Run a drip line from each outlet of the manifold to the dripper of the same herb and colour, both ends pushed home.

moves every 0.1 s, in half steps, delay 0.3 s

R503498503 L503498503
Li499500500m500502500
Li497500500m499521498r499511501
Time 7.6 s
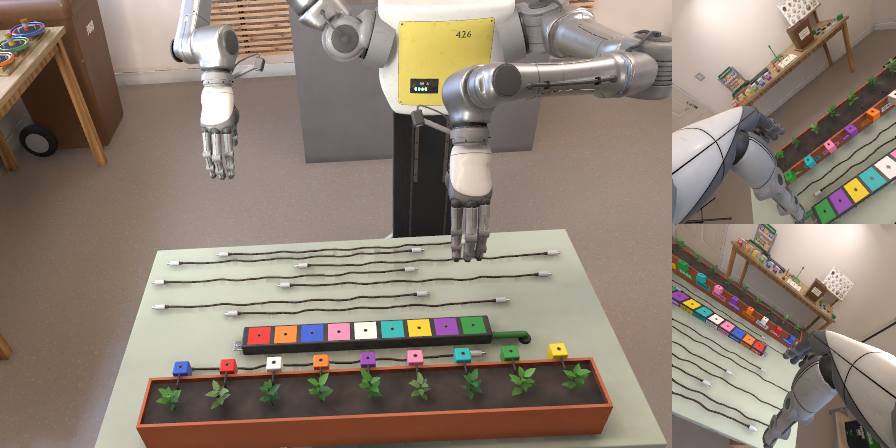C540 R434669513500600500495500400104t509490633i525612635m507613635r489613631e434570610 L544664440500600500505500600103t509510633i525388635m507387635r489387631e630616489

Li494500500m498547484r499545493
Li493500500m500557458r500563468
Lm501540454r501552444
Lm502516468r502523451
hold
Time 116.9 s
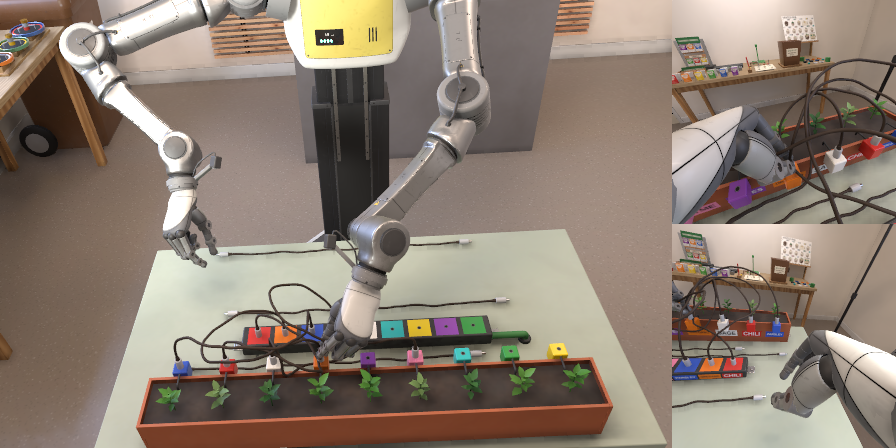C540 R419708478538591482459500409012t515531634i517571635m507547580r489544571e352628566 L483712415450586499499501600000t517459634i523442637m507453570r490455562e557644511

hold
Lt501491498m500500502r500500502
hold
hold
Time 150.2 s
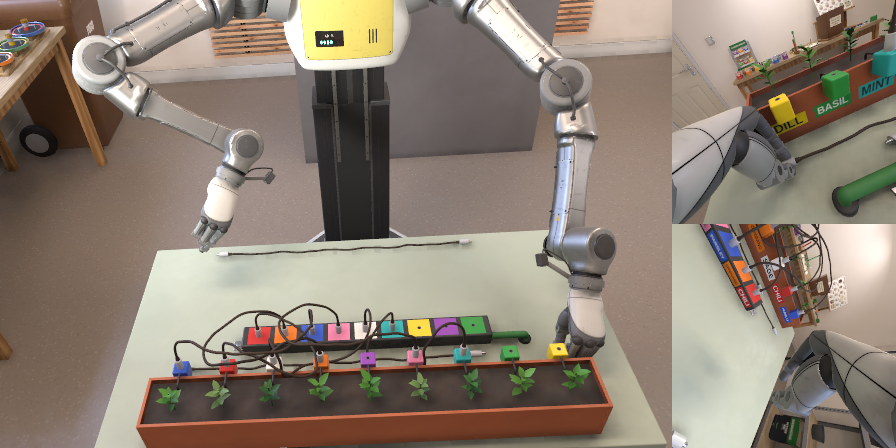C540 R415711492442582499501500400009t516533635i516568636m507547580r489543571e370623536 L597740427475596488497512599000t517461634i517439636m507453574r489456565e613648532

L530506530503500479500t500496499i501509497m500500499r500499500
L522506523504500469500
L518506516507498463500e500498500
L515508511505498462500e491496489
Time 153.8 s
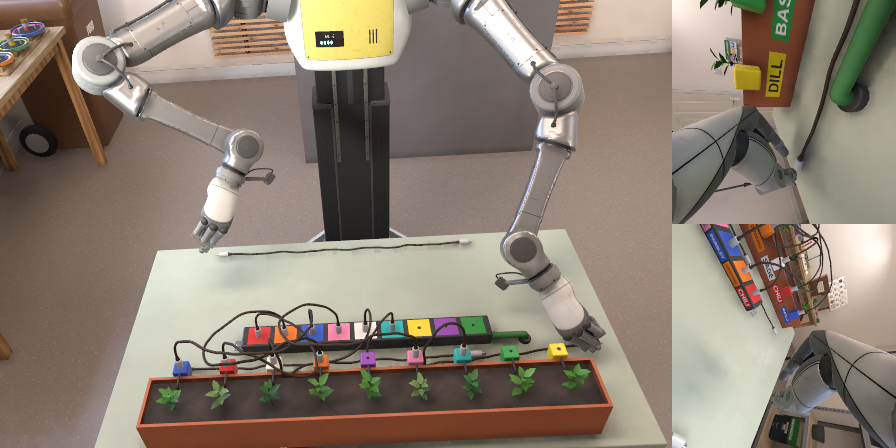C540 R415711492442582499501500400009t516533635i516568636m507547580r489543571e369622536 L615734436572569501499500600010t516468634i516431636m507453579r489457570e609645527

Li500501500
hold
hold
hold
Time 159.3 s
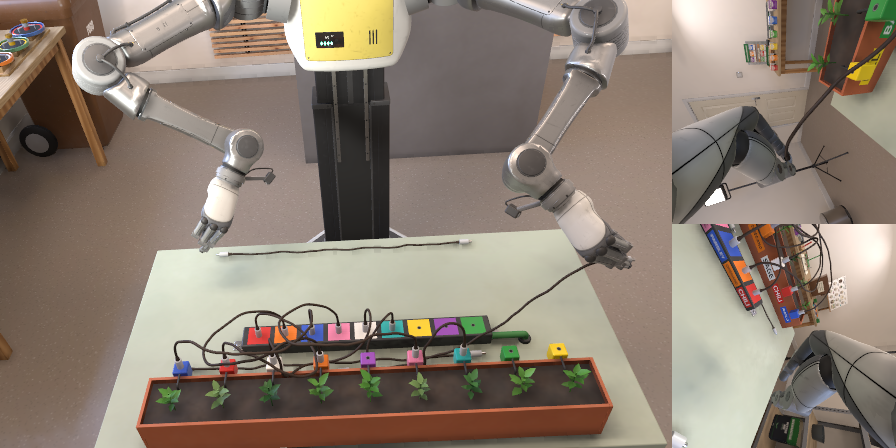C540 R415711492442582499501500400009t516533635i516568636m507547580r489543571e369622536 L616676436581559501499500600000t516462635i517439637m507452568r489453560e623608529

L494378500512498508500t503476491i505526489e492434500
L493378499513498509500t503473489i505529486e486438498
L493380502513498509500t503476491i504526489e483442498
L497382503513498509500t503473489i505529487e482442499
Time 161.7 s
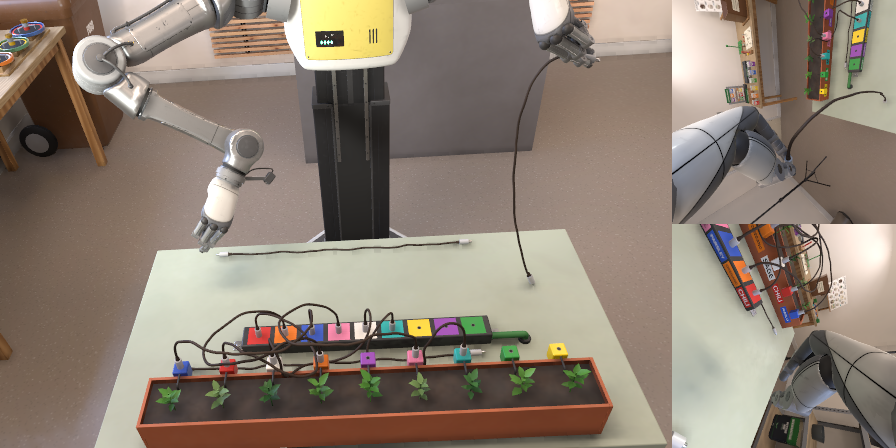C540 R415711492442582499501500400009t516533635i516568636m507547580r489543571e370622535 L593606482576565499530466589000t516462635i517440637m507452567r489453560e633567554

L381492500t504467486e411464432
L383492501t503475490i505527488e404450445
L384490502t503479493i504523491r500500499e396440459
L387488502t502482494i503520493e396450462
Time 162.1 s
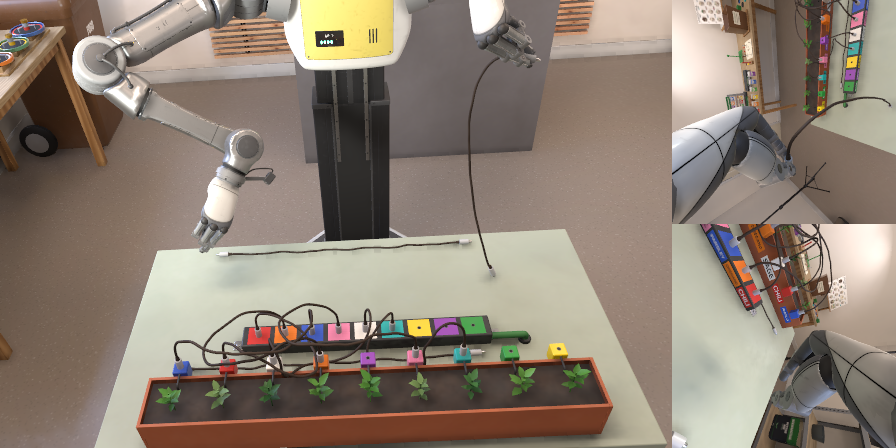C540 R415711492442582499501500400009t516533635i516568636m507547580r489543571e370623535 L568605482576565499530466589000t516462635i517440637m507452567r489453560e616561538

L390486502t503479492i503523490e394454471
L391486501t503480493i504521491e393456478
L394486501t502482494i503520492e394468479
L394486501t503479492i498523490r500500501e400484476
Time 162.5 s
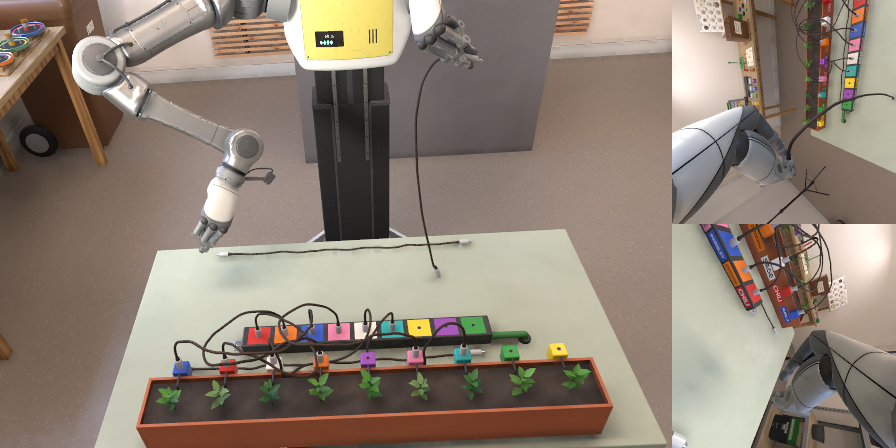C540 R415711492442582499501500400009t516533635i516568636m507547580r489543571e370622536 L544603482576565499530465589001t516462635i517439637m507452567r489453559e595549531

L393484502t504480493i497521491e395480488
L394486503t504481494i502520493e390474499
L395484502i504519493e391484501
L401488502t504479492i504523491e401500496
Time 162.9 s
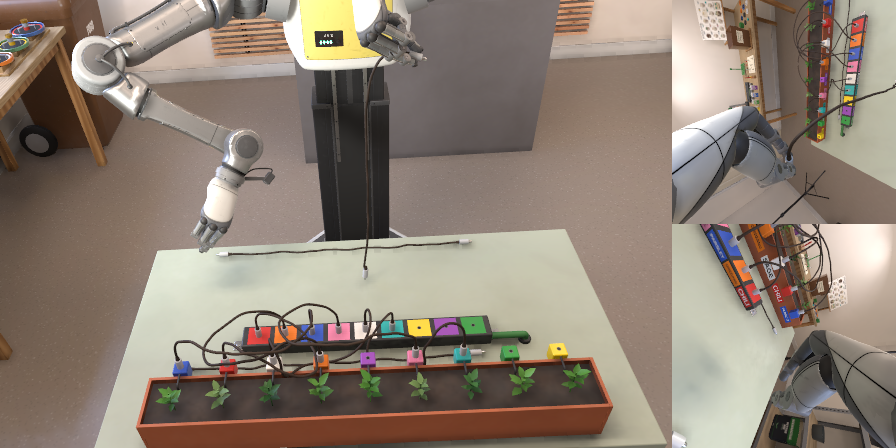C540 R415711492442582499501500400009t516533635i516568636m507547580r489543571e370622536 L521601482576565500530465589001t516462635i518439637m507452567r489453560e572543528

L412496501t504476491i504526489
L442512501t505473489i502529486m500500501
L476530502t506470488i503532484
L509546502t505472489i504530486
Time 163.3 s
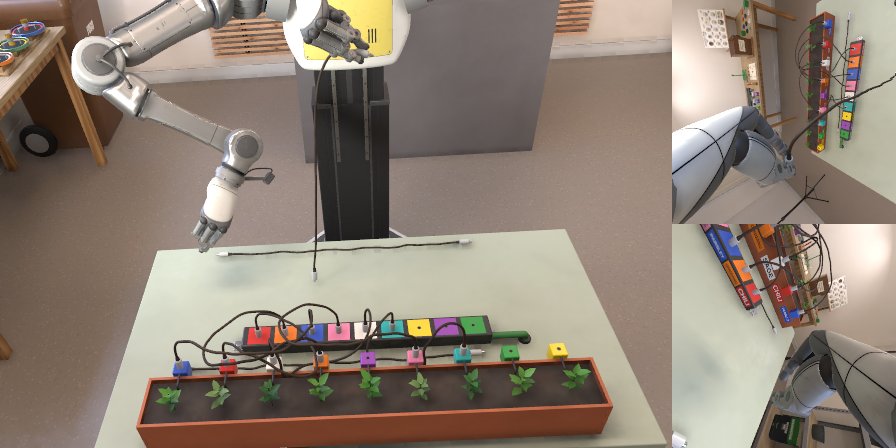C540 R414711492442582499501500400009t516533635i516568636m507547580r489543571e370623535 L499598482576565500530465589000t516462635i521439637m507452567r489453560e551541528

L530556503t505480493i504521492m500499499r500500499
L548560503t504483495i503518494
L554556503t504484495i499519493
L538534503497500500500t505482494i496522491
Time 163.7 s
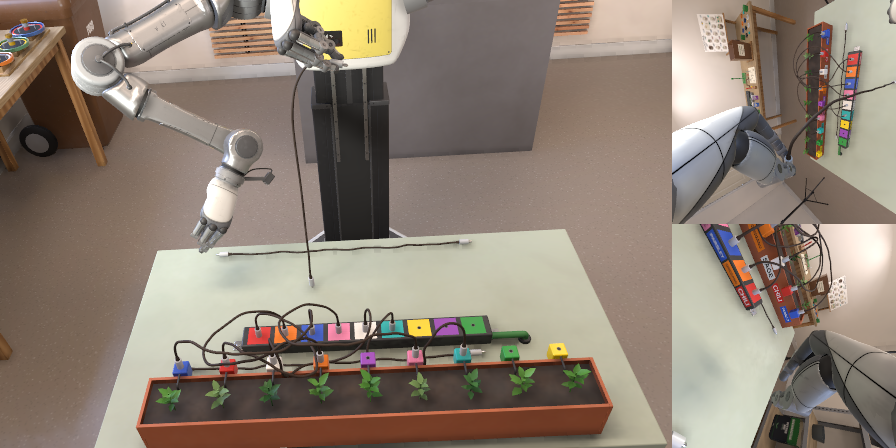C540 R415711492442582499501500400009t516533635i516568636m507547580r489543571e370623535 L494606481576565499530466589000t516462635i518440637m507452568r489453560e550545525

L517512502t506483495i502519493m500501501r500500501
Lt506483494i500519492
Lt506483494i495519491
L502498504t507483494i500519493
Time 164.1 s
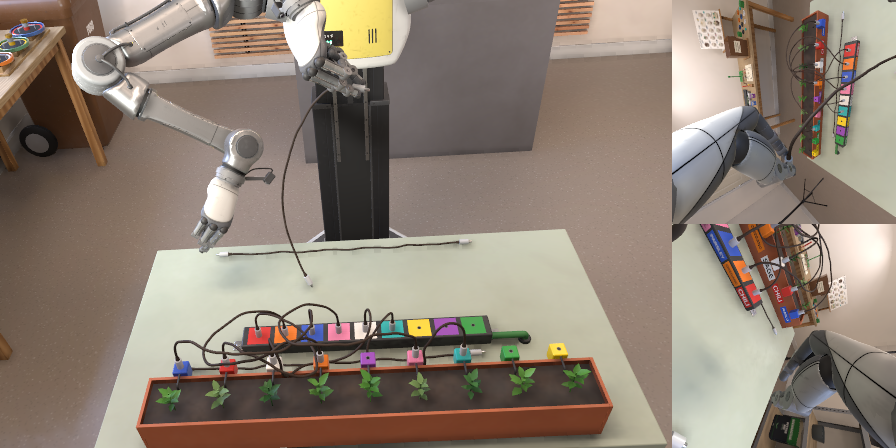C540 R415711492442582499501500400009t516533635i516568636m507547580r489543571e370622535 L503615481576565498530467589000t516462635i525440637m507451567r489453559e556548523

Lt507482494i503517494
R504496501 L506498503t507482494i503517494
R506496503 L506498503t507483494e499498501
Lt507483494i502518493
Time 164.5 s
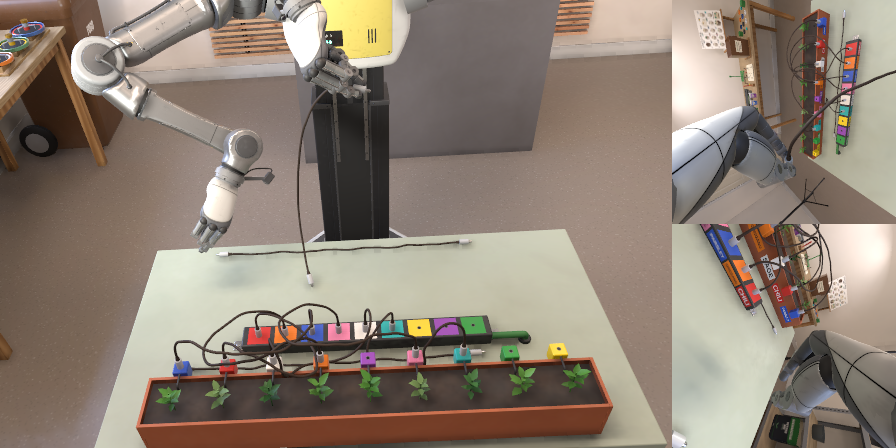C540 R414711492442582499501500400009t516533635i516568636m507547580r489543571e370622535 L503615481576565498530467589001t516462635i517439637m507452568r489453560e556548523

Lt507483494
R501498501 L503498503t507483495
Lt507483495
Lt507483495
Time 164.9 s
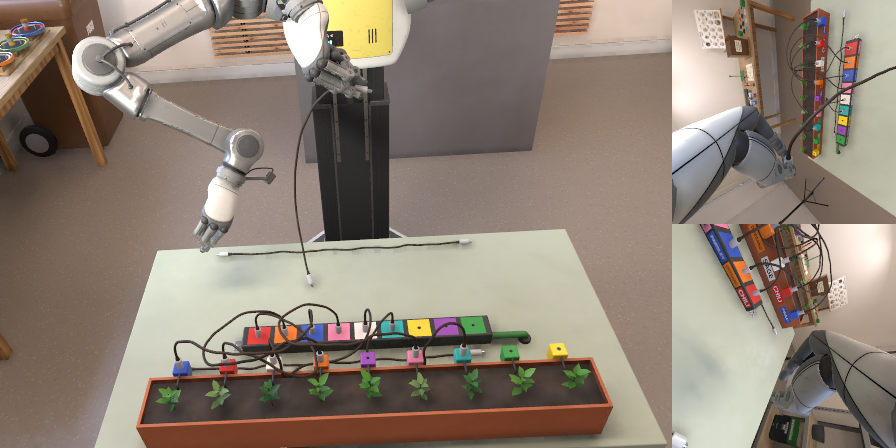C540 R415711492442582499501500400009t516533635i516568636m507547580r489543571e370623535 L503615481576565498530467589001t516462635i517439637m507452568r489453560e556547523

L510502504t507482494i503517494
L543520504499498499500t507482494
L579540502t507482494
L605552501496496499500t507483495
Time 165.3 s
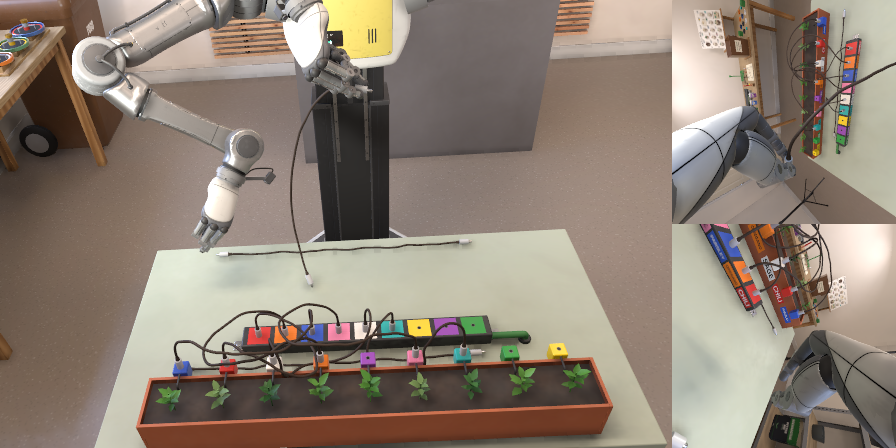C540 R415711492442582499501500400009t516533635i516568636m507547580r489543571e370623535 L503615481576565498530467589001t516463635i517439637m507452568r489453560e557547523

L610552501494496500500t507483495e581520498
L609550502494496497500t507483495
L606550502494496497500t507483494
L603550502496496499500t507483494
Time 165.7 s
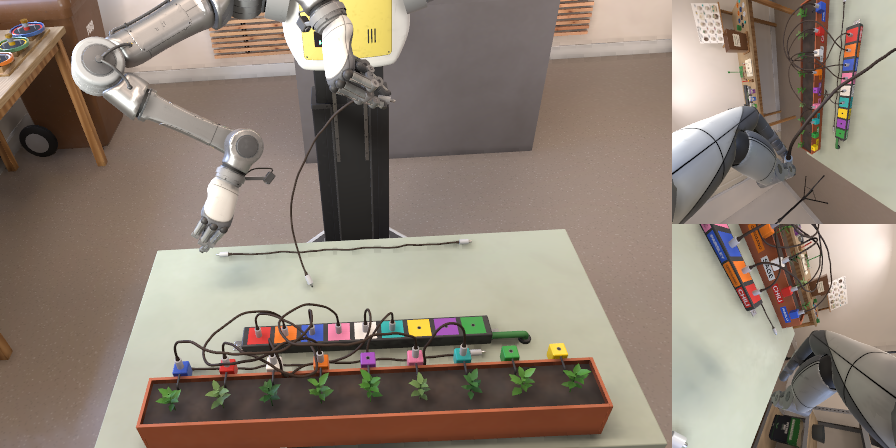C540 R415711492442582499501500400009t516533635i516568636m507547580r489543571e370623535 L519624481577564498528468591001t516462635i517439637m507452568r489453560e572550522

L605552501496496499500t507483494
L608554501494496497500t507483495e578536512
R506498503 L606556502494496497500t507483495e574538514
R520500502499500501500 L598560506493496496500t507484495e567544510
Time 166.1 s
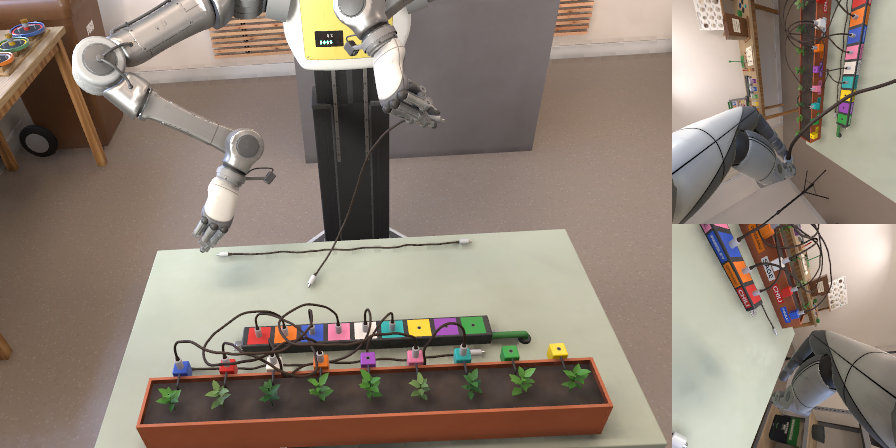C540 R415711492442582499501500400009t516533635i516568636m507547580r489543571e370623535 L541634481577563498526471592001t516462635i517439637m507452568r489453560e589556524

R537504501499500504500 L592568509491494495500t507483494i503518493e558552504
R561510499500500506500 L590578512491492495500t507482494i503520493e552558502
R578512498502500507500 L587582512490492493500t507483495i503518494e548560501
R588514499500500508500e581542444 L584582512490492493500t507483495e543564501
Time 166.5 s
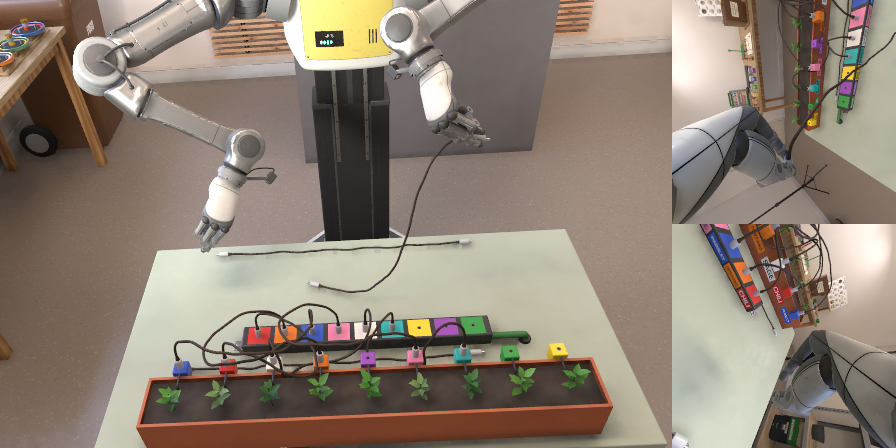C540 R417711492442581499501500400009t516533635i516568636m507547580r489543571e372625533 L562647481579561497522475594001t516462635i517439637m507452568r489453560e604565526

R588514499499500507500e584542450 L584582512488492495500t507483494e543564504
R588512499499500507500e586542457 L583582513488492495500t507483494e541568505
R586512500499500507500e586542462 L579584515488492492500t507484494e547586508
R586514500499500507500e588540466 L574586516487492491500t507484495i503519493
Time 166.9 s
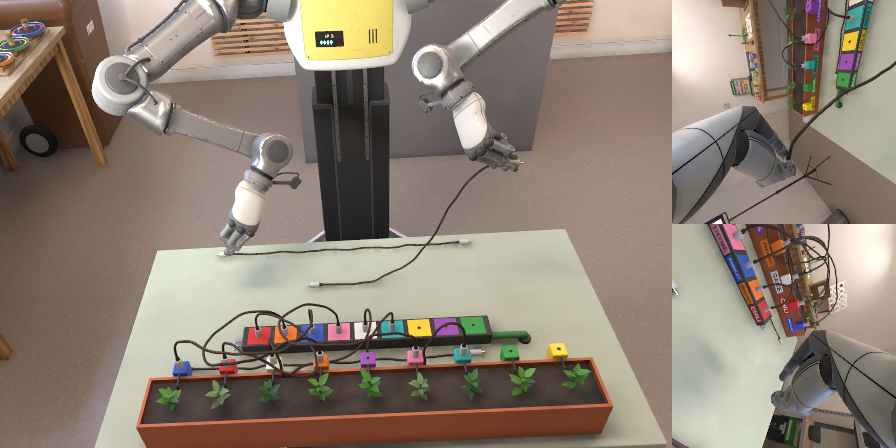C540 R433714491438578499501500400009t516533635i516568636m507547580r489543571e388633522 L579663483582558498516481597001t516462635i517439637m507452568r489453560e613577527

R585514499499500507500e588538472 L572592517487490491500t507482494i503520492
R585514499500500508500e590534476 L564594516484488491500t507484495i503519493e518594501
R582514499e594518475 L557594517485486489500t507483495i503518494e517604505
R568510500500498506500e587496473 L547578516487488491500t507480493i504521492
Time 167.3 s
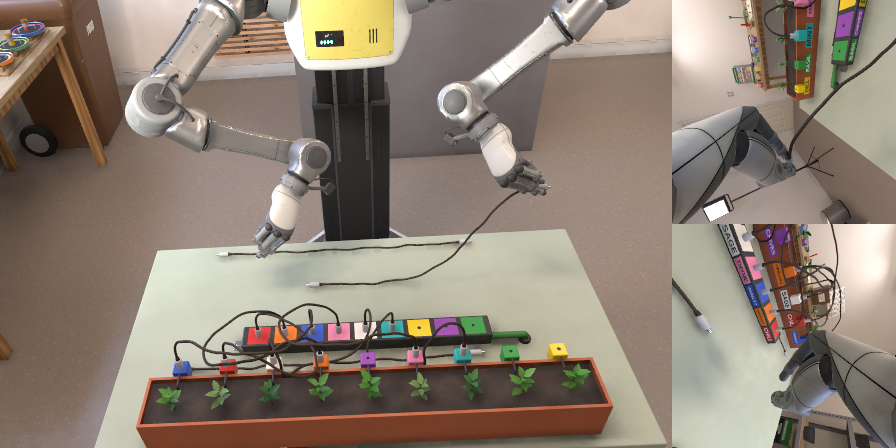C540 R451717491434575499501500400009t516533635i516568636m507547580r489543571e406642515 L596681486585553499509489599001t516462635i517439637m507452568r489453560e621594528

R548506501e570484477 L535556513490492493500t507477492i504524490
R523502502e539488487 L515528508t508474490i505528488
R506500503e515494495 L502508504499500499500t507482494i500520492m500499499r500500499
Lt507483495i500518493
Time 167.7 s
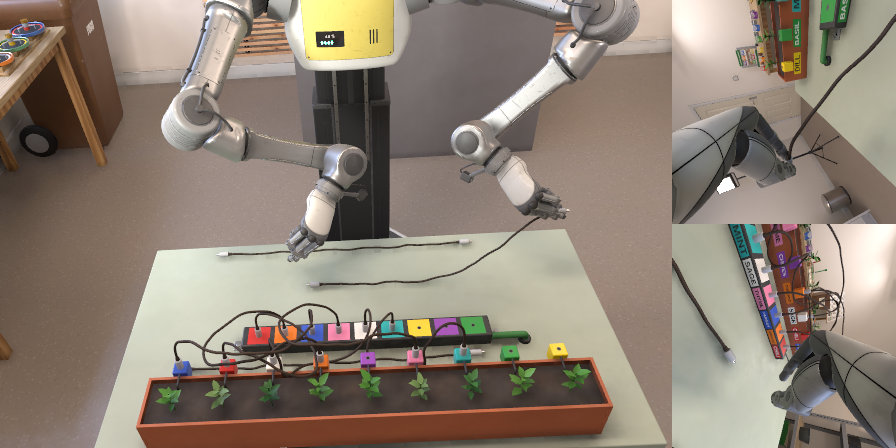C540 R466719490430571499502500400009t516533635i516568636m507547580r489543571e423643510 L608699488588548502499498600000t516462635i519439637m507452568r489453560e623611529

Lt508483495i503517494
Lt508483494
Lt508482494r500500501
R496500502 L496498502t508482494m500501501
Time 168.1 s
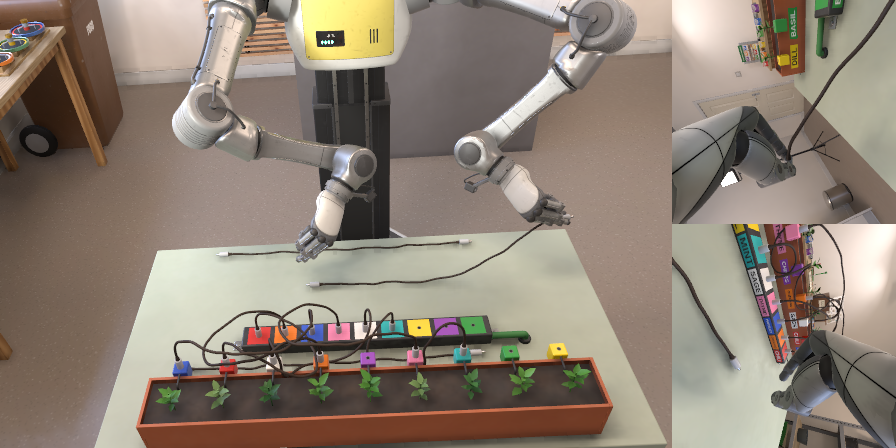C540 R468720490430572499502500400009t516533635i516568636m507547580r489543571e424642510 L609701489588547502498500600001t516463635i517439637m507451567r489453560e623612529

L494496500t508483494
L494496500t508483494
R496498502 Lt508483495
Lt508483495
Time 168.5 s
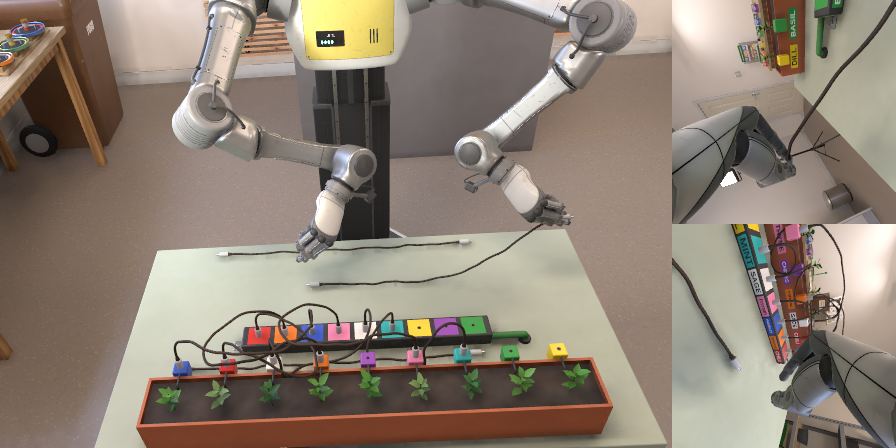C540 R468720490430572499502500400009t516533635i516568636m507547580r489543571e424642510 L609701489588547502498500600001t516462635i517439637m507451568r489453560e622612529

Lt508483495
Lt508483494
R506510500500500506500e525500496 Lt508483494
R518534495499500516500e572500490 Lt508483494
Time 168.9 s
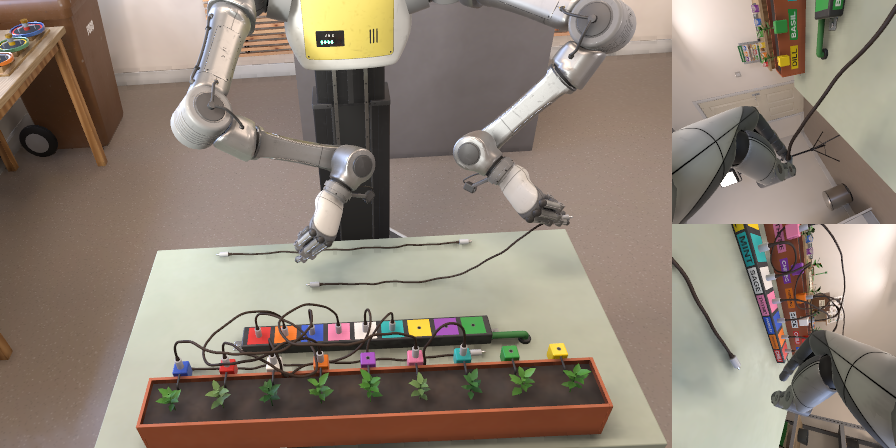C540 R468720490430572499502500400009t516533635i516568636m507547580r489543571e424642510 L609701489588547502498500600001t516462635i517439637m507452568r489453560e622612529

R528552490498500526500e609504491 Lt508483495
R533558487498500528500e615520502 Lt508483495
R533560487498498528500e603540518 Lt508483495
R531562487498498528500e591560534 Lt508483494
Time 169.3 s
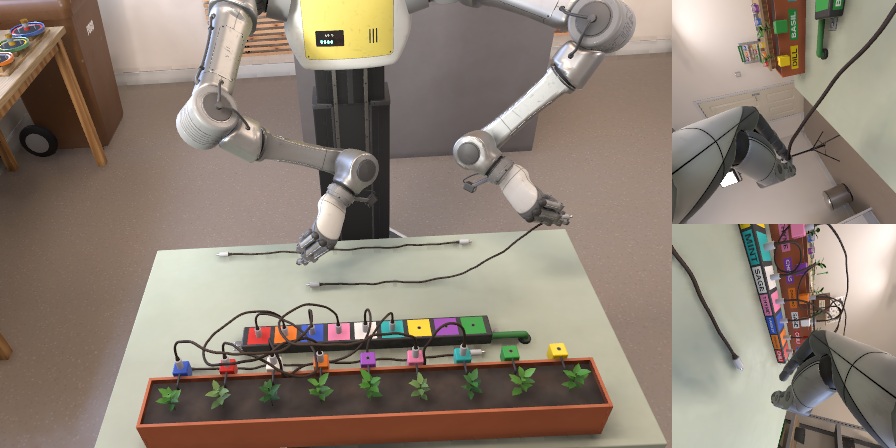C540 R470725489425566499502500400009t516533635i516568636m507547580r489543571e436642509 L608701489588547502498500600001t516462635i517439637m507452568r489453560e622612529

R524554492498498523500e567562539 Lt508483494
R511542499501498511500e535548530 Lt508483494
R501530501 Lt508483495
R496522502 Lt508483495
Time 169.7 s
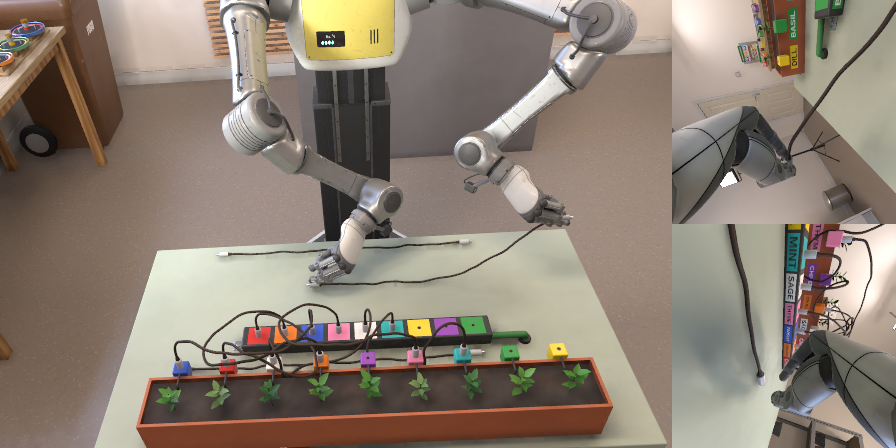C540 R476737486413549499502500400009t516533635i516568636m507547580r489543571e455652514 L609701489588547502498500600001t516462635i517439637m507452568r489453560e622612529

R496516502 Lt508483495
R497510503 Lt508483495
R497512503t501505500i501496500 Lt508483494
Rt501507500i501494500 Lt508483494
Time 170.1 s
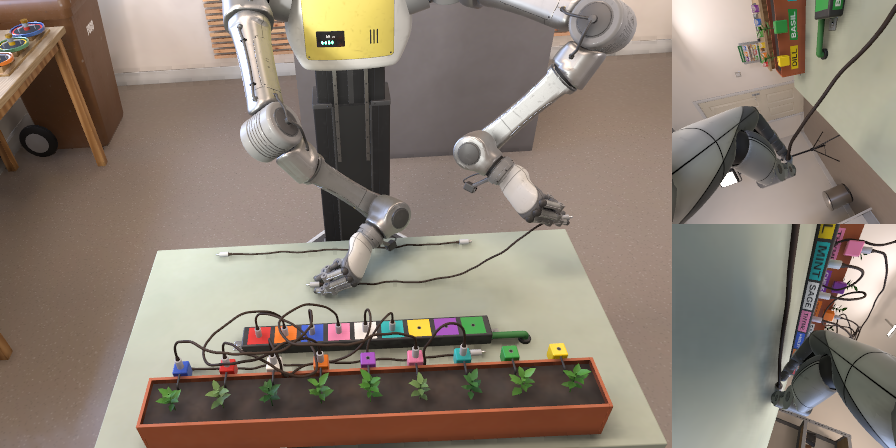C540 R477742486411546498502500400009t516532635i516568636m507547580r489543571e457657517 L609701489588547502498500600001t516462635i517439637m507452568r489453560e622612529

Ri501494500 Lt508483494
Rt502509499i501492499 Lt508483495
Rt502511499i501491499 Lt508483495
Ri501490499 Lt508483495
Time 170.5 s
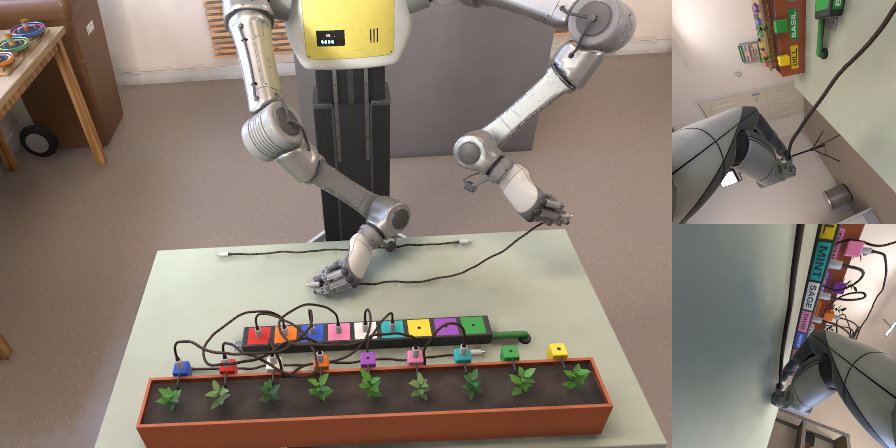C540 R477742486411545498502500400008t515533636i516567636m507547580r489543571e457657517 L609701489588547502498500600001t516462635i517439637m507452568r489453560e622612528

Rt502513498i501489498 Lt508483494
Rt502517496i502485496 Lt508483494
Rt503525492i504477492m500500497r500500497 Lt508483494
Rt504533488i505470488 Lt508483495
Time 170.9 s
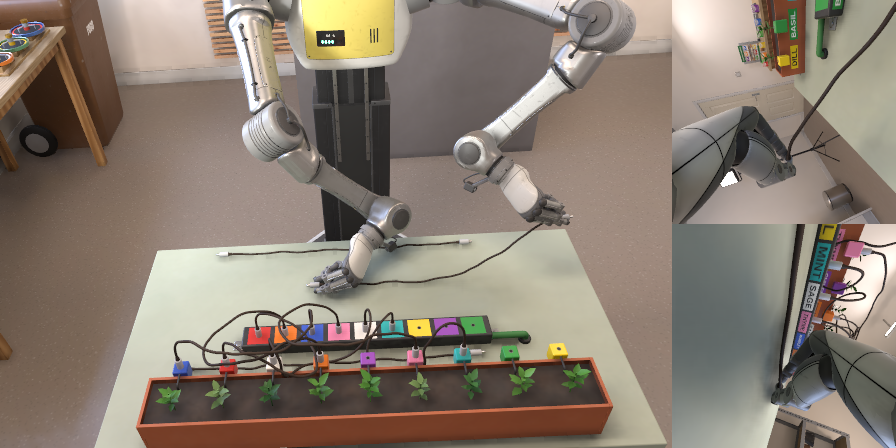C540 R477742485411545498502500400006t516534637i517564638m507547580r489543571e457657517 L609701489588547502498500600001t516462635i517439637m507452568r489453560e622612528

Rt504531489m500500496r500500497 Lt508483495
Rt504530489i505473489m500500497r500500497 Lt508483495
Rt504530489m500500497r500500497 Lt508483495
Rt504530489m500500497r500500497 Lt508483494
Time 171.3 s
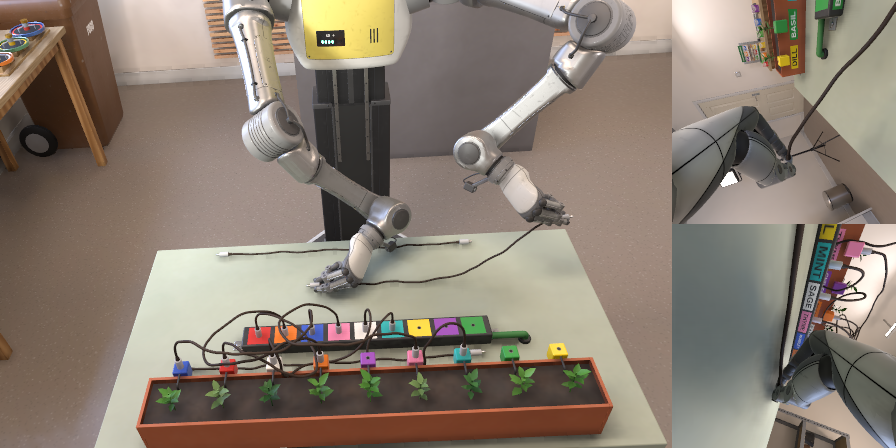C540 R477742485411545498502500400001t516537636i517560637m507547577r489544568e457657517 L609701489588547502498500600001t516462635i517439637m507452568r489453560e622612528

Rt504530489m500500497r500501497 Lt508483494
R496510504500500492500t505536485i507467485m500500497r500501497 L499496501499500504500t508483495
R497500503499502486500t505537484i507466483m500500497r500501497 L500494500499500510500t508483495
R499490504498504476500t505537484m500500497r500501498 L504492498500500521500t508484495e534484531
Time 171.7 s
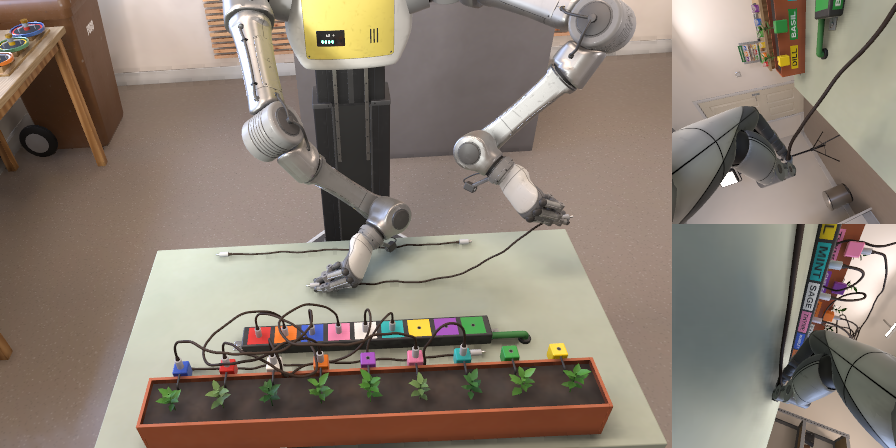C540 R477742485411545498502500400000t516537636i517560637m507547573r489544565e457657517 L609701489588547502498500600001t516462635i517439637m507452568r489453560e622612528

R501476501494506468500t505537484i507466483m500501497 L511490497499500531500t508483495e555482556
R503462500491506462500t505537483r500502499 L515486498497500538500t508482494i503519493e563474568
R504456498493508461500t505537483 L518484495498502541500t508482494
R504458496493508461500t505537484 L517486491498502541500t508479493i504522492
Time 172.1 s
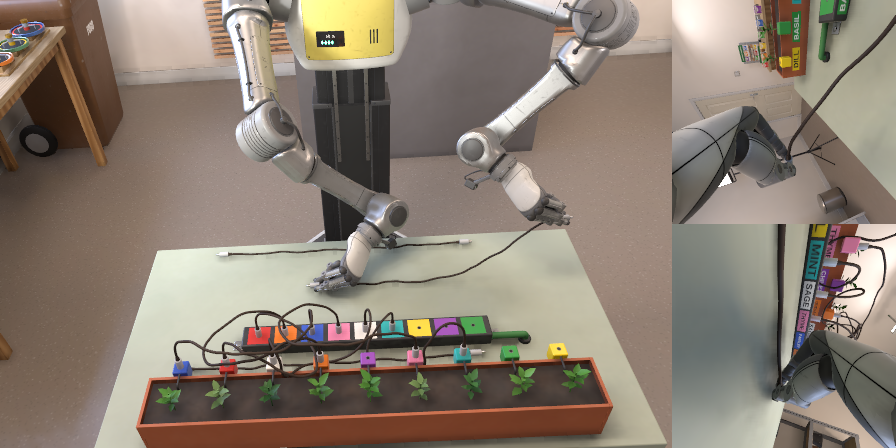C540 R477741485416555499501499400000t516538636i517560637m507547569r489545561e451654514 L609701488583556502498500600001t516462635i517439637m507452568r489453560e629609535

R504462493493508461500t505536484e441472487 L518488486498502541500t508476491i505525490
R504466490493506461500t504534486i506468485e442472490 L519490482499500543500t508473490i505528488
R508468488494506459500t504533487i506469486e443476494 L519490477498500544500t508471488i505531486
R513468485494506462500t503530489i505472488 L517490472496500543500t509468486i507533484
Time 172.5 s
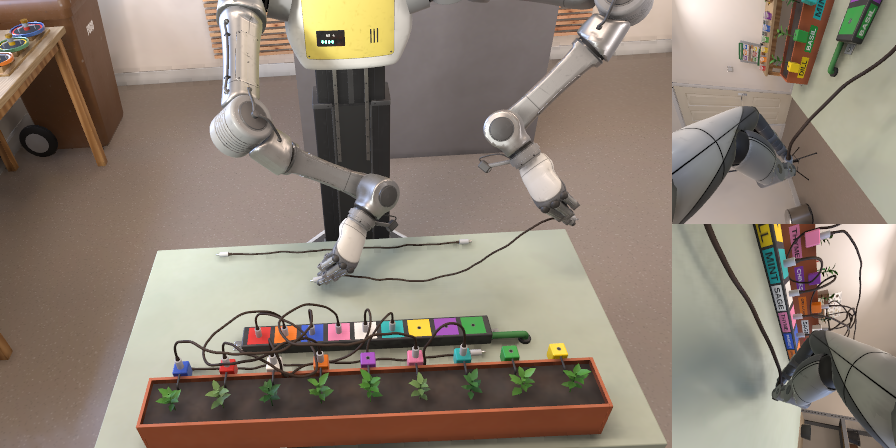C540 R479734484435576499495494400000t516538636i517560637m507548568r489547560e438647510 L612700486564577501499500600000t516462635i518439637m507452568r489453560e639602549

R518470484494508462500t502521493i503480493m500501499r499500499 L513490468498502541500t509468486
R525472482493508461500t502520493 L507492463498502541500t509468486
R530474479493506461500t503520494 L502494456499500543500t509469486
R537476474493506461500t503520494e475498504 L495494449499500543500t509469486i507532484
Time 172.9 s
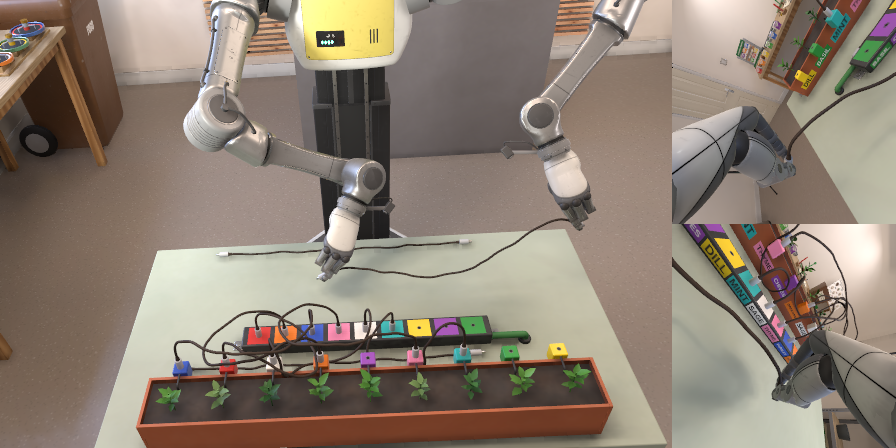C540 R483728481458591497488492401000t516538636i517561637m507548568r489547560e427643510 L615699481539592500499501600000t516462635i517440637m507452568r489453560e645598559

R544476473494506459500t503524492i504477491r500500501e486500503 L486494444498500541500t509469486
R554478471494506459500t503524492i504479492e493508505 L479496440498500541500t509469486
R559480468493506461500t503525492i503478492e503516506 L472496433498500541500t509469486
R568482464493506461500t504527490i501475489e513522506 L464494427496500540500t509469486
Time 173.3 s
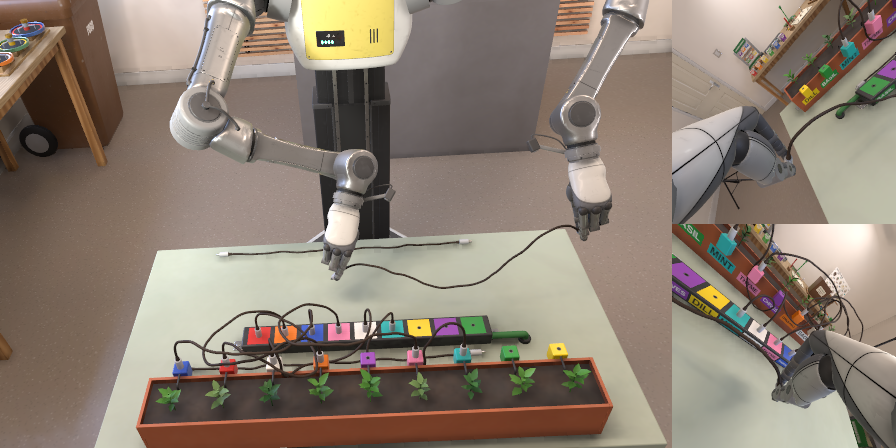C540 R491723476485599494481491402001t516537636i517560637m507549567r488547559e421642511 L614698471510599499499501600000t516462635i517440637m507452568r489453560e645598560

R575482460491506459500t504529489i500471487e522526506 L457494423496500540500t509469486
R580486460491508459500t505532487i501468485e529530507 L451498420498500541500t509469487
R585488461493506461500t505535485i505465483e540534507 L445500418496500540500t509469487
R590490458494506465500t506536484e554530506 L440498415497500536500t509469486
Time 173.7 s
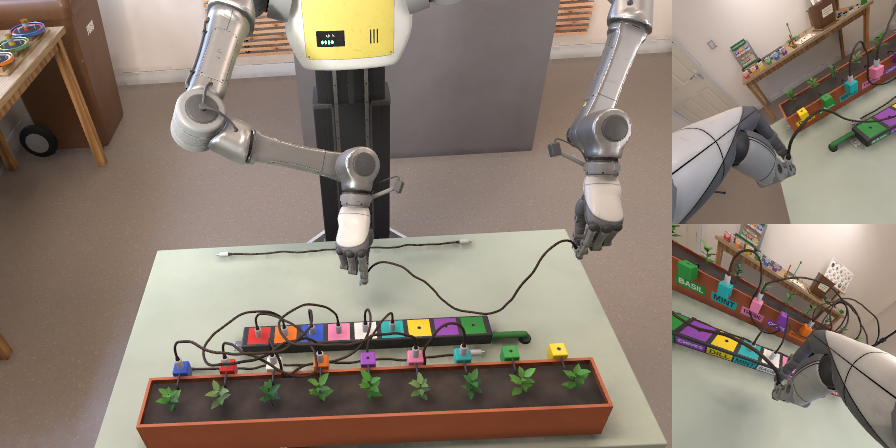C540 R506719469512599490474493404000t516539636i520561637m507549567r488547560e423646512 L607698456481598498499501600000t517461634i517439637m507452568r489453560e641600551

R593490455494504471500t506536484e570524504 L437498412498500528500t509469486e427526411
R596490455495504479500t506536484e585516502 L431496410497500519500t509469486e418530414
R599492457497502489500t506536484e602506501 L428500415498500509500t509469486e413530420
R600496462t506536484e614502506 L426504424t509469486
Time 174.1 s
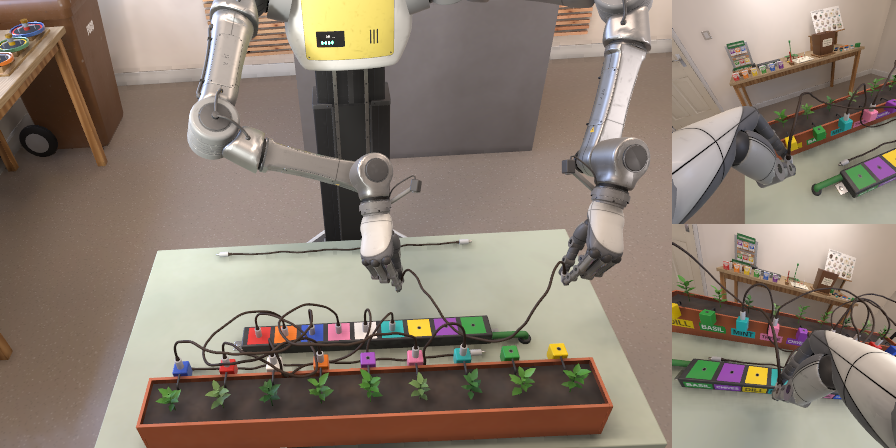C540 R525717459536592485468497405000t516539636i517561637m507549567r488547560e433651513 L594698439455589498499502600000t517462635i517439637m507452568r489453560e628603534

R593506469t506536484e617502515 L424512441t509469486
R577524478t506536484e609510523 L429528462t509469487
R557540488t506536484e593518531 L447542481t509469487i507533484
R534544493t506536484e569520531 L467546494500498500500t509469487
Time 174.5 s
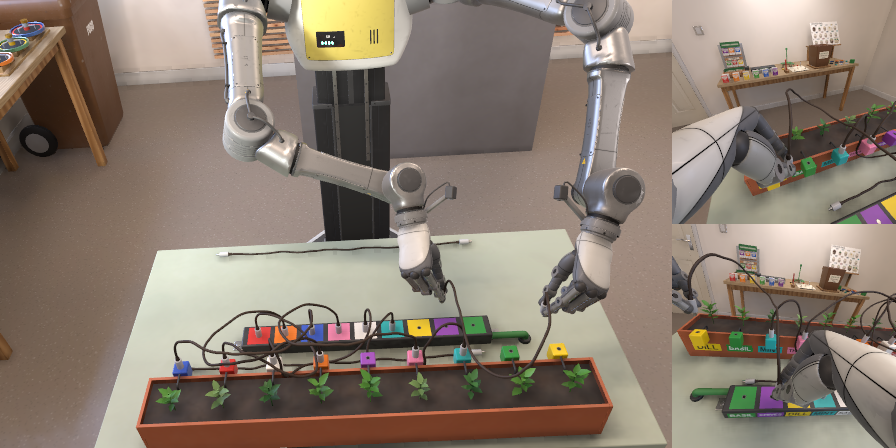C540 R546716450542589484467498406000t516539636i517561637m507549567r488547560e454652514 L580698421449586498499502600000t517461635i517439637m507452568r489453560e612608520

R515536498t506536484e545514522 L482536502t508471488i506530486
R504522501t506536484e526506513 L492522503t508479493i504522491m500500499r500500499
Rt505533486i506467485e516502506 L496508504t507485495i503517494
Rt504525491i504475490r500500499 Lt507484495
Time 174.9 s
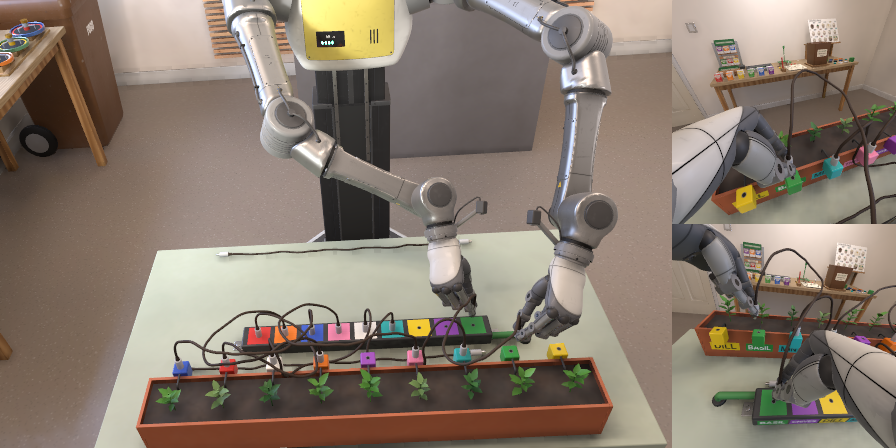C540 R557724446542589484467498406000t516539636i517561637m507549567r488547560e468655519 L570707417449586498499502600000t516462635i517439637m507452568r489453560e606617517

Rt504519494i503480493 Lt507484495
R497498503499500499500 Lt507484495
Lt508484495
Lt508484495r500500501
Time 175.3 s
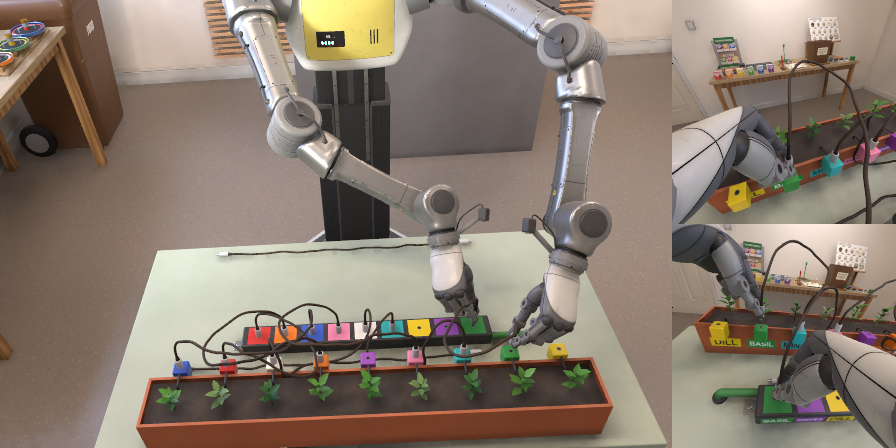C540 R557726446542589483467498406000t516539636i518561637m507549567r488547560e468655519 L570709417449586497499502600001t516462635i517439637m507451567r489453560e605618517

L496498504t508484495
Lt508484495
L495498506t508484495
R496496504 Lt508484495
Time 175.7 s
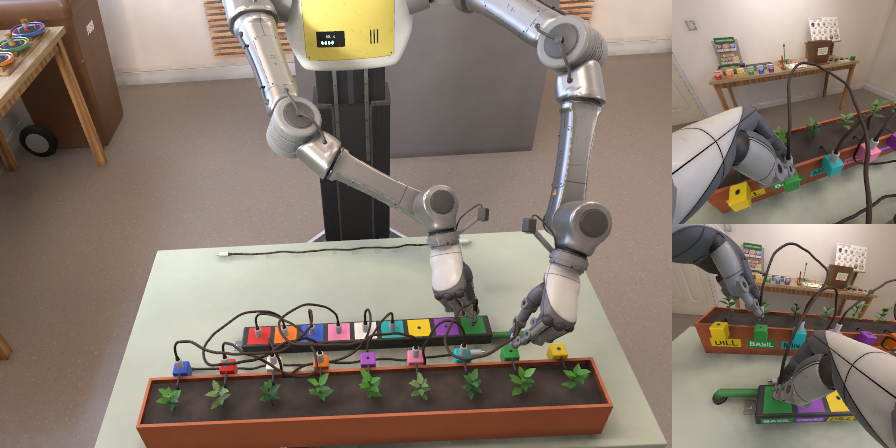C540 R557726446543589483467497406001t516539636i517562637m507549567r488547559e468655519 L570709417449586497498502600001t516462635i517439637m507451567r489453560e605618517

L496496507t508484495
Lt508484495
Lt508484495
Lt508484495
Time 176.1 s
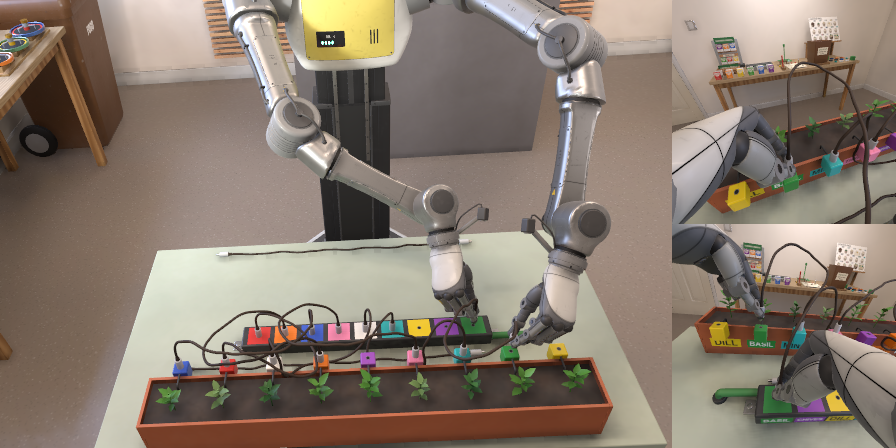C540 R557726447543589483467497406001t516539636i517562637m507549567r488547559e468655519 L570709417449586497498502600001t516462635i517439637m507451567r489453560e606618517

R499500504 L497504503497500500500t508484495
R499502507496500499500e509498502 L497514503496500502500t508484495
R499506507e510494501 L499518504t508484495
R499508504e513494501 L499514504t508484495
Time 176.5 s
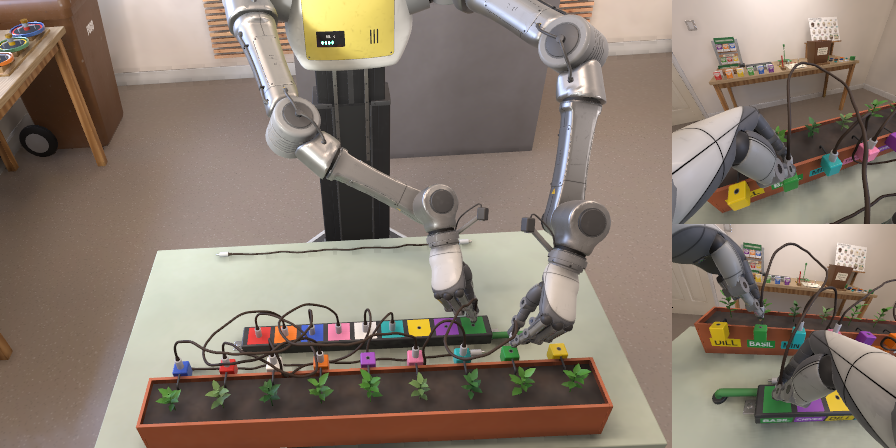C540 R557726447543589483467497406001t516539636i517562637m507549567r488547559e468655519 L569709417449586497499503600001t516462635i517439637m507451567r489453560e606619517

R497508503e513500504 L499510504t508484495
R497508503e510504507 L497510506t508484495
R496508504 L497508506t508484495
R496508504 L497506506t508484495
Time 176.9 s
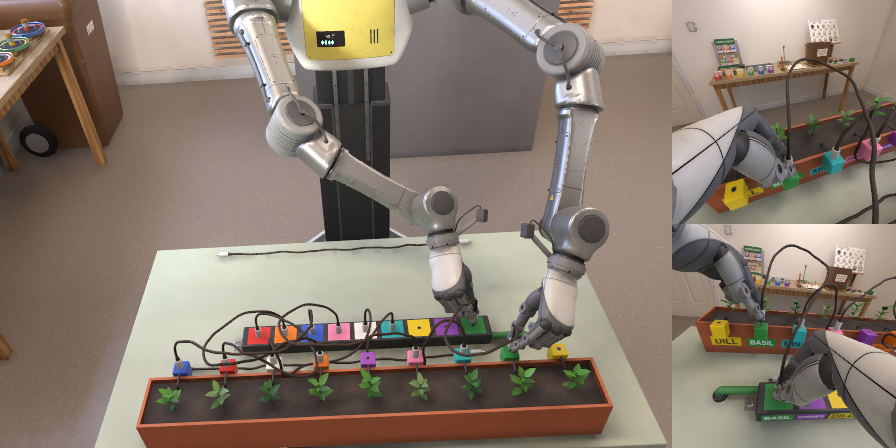C540 R557728447543588481467496406001t516539636i517562637m507549567r488547559e469654519 L570713417449586496499504600001t516462635i517439637m507451567r489453560e606623518

R497506503t503523492i504477492m500499501r500500501 L499506504t507482494i503520492
R499506501t503526491i505474490 Lt508479493i504523491
Rt503529489i505471488 Lt508476491i505526489
Rt504532487i506468486 Lt508473489i506529487
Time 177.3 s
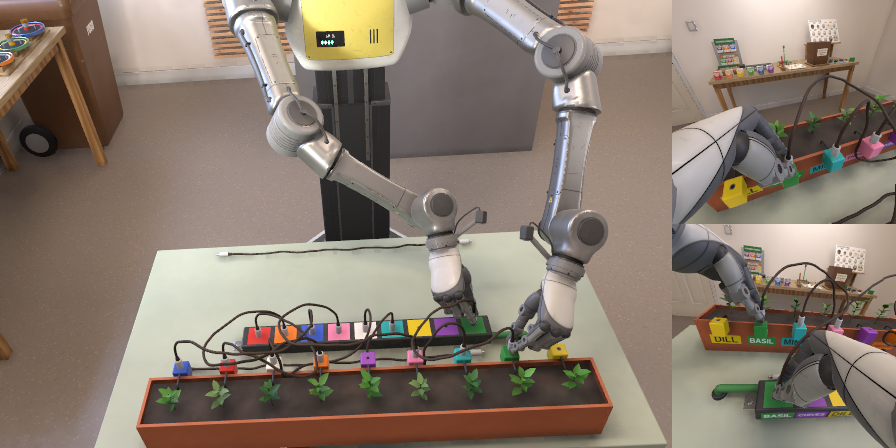C540 R557729447543588481467496406000t516539636i517562637m507549567r488547560e469655519 L570713417449586496499504600001t516462635i517439637m507451567r489453560e605624518

Rt505536485i507465484 Lt508470487i506532485
Rt505537484i507464483 Lt509469487i507533484
Rt505537484i507464483 Lt509469487
Rt505537484 Lt509469487
